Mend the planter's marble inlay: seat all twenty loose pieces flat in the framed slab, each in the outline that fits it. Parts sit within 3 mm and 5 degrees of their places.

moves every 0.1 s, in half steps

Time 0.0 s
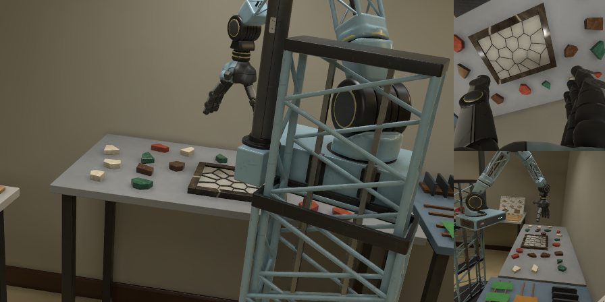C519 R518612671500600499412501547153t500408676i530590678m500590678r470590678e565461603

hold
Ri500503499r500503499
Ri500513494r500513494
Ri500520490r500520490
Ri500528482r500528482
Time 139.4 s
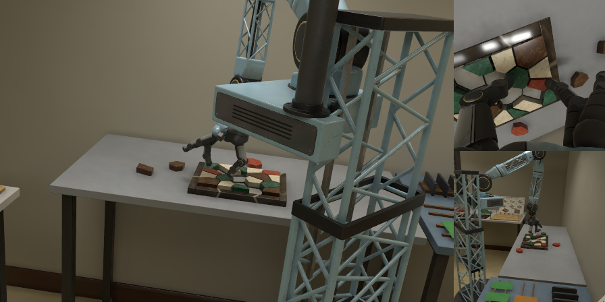C519 R511653653482598511413479545063t500456676i530624657m500542678r470623659e533470651

R384496525499480490500
R368498526497478489500
R367502528497476489500
R367506531499476490500
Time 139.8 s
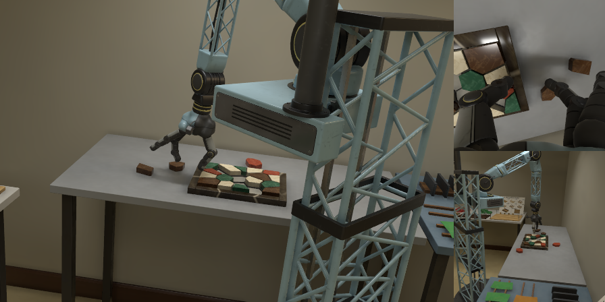C519 R482654660489599506405487529064t500455676i530624657m500542678r470623659e510470643

R367514531497478492500
R367518528497478492500
R377520526497478492500
R391518524497480492500
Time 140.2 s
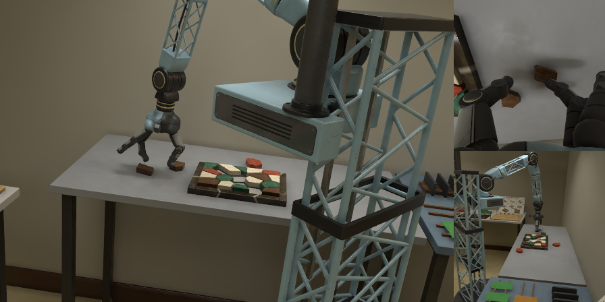C519 R455657665495600501401495514064t500455676i530624657m500542678r470623659e493479637

R426514517499488496500
R460510508499494499500
R487504504
R497502500
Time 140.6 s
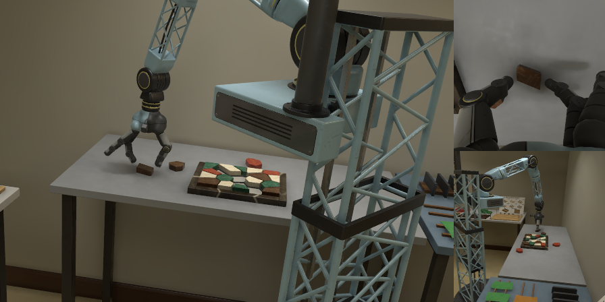C519 R447659667497600500401497509064t500455676i530624657m500542678r470623659e488485636

R500500500501500501500
hold
R501500501
R501508501
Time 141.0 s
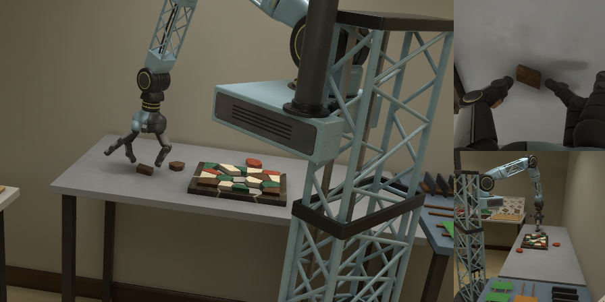C519 R447659667496600500401496509064t500455676i530624657m500542678r470623659e487485636

R501516501
R501522501
R501522501t500502500m500498500r500502498
R500518500t500505500m500495500
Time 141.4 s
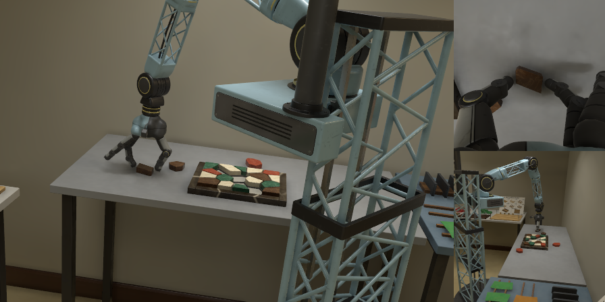C519 R448664667496600500401496509063t500456676i530624657m500542678r470623659e487488637

R501512499t500509500m500491500
Rt500511500m500489500
R500502500t500504500m500498500
Ri500498501m500496499r500502498
Rt500504498i500493506m500490497r500498502
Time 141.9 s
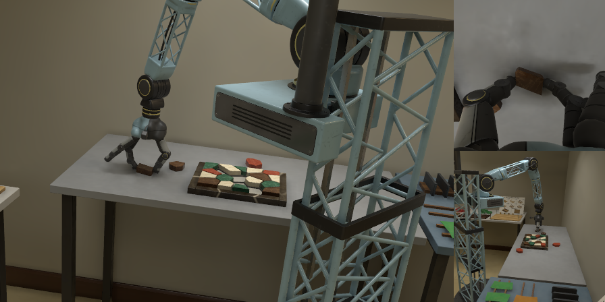C519 R448665667496600500401496509054t500461676i530624658m500538678r470622660e486489637

R500498500t500506498i500493506m500487497r500494505
R500488500i500492506m500488497r500491507
R500476500t500508499i500492506m500487498r500491506
R500462500i500492506r500494504
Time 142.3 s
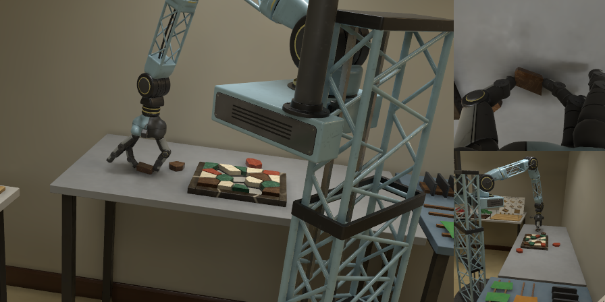C519 R447663667496600501401496509052t500461676i530615665m500536678r470611668e487487637

R503456500i500492505r500498501
R510450501501502501500i500492505r500501499
R525454500501504501500i500492505m500488497
R558464502501510504500i500492505
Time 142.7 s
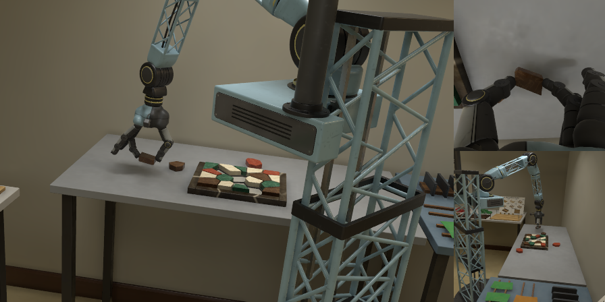C519 R450653667495600502401495511052t500461676i530605671m500536678r470603673e490479635

R589478505503516506500i500492504
R615490505503520508500
R623496505504522510500
R629502505504522510500i500496501
